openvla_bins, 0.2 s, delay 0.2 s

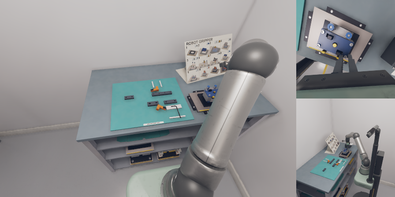R 465 -43 770, 0 66 75, 80 -45 40, 14. Base. Head -9 49. Camera 661, 0 -66 -75

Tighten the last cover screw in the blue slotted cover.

128 129 130 128 78 71 33 128 128 128 128 128
